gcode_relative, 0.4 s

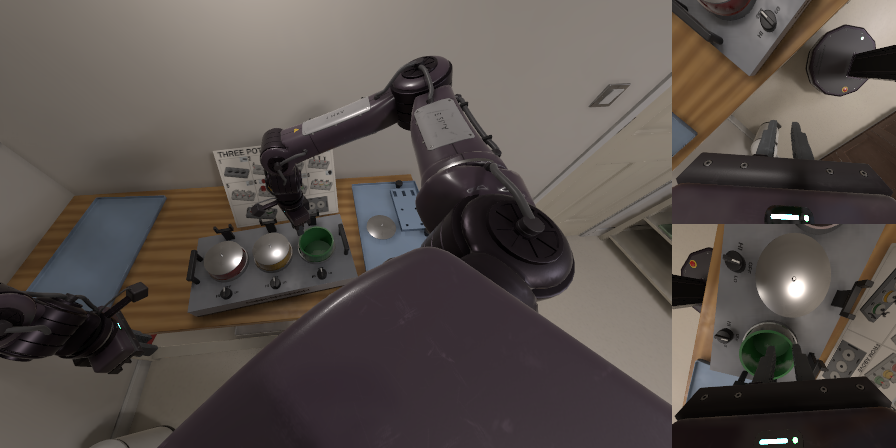R 464 -241 183, 0 0 -100, 98 -17 0, 24. L 438 193 217, 0 0 -100, -100 -7 0, 20. Base. Head -45 55. Camera 108 -51 762, 40 -40 -82, -71 -71 0

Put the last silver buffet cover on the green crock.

T1 G91 G1 X-44.4 Y-104.1 Z-17.6
T2 G91 G1 X-0.1 Y-0.5 Z0.1
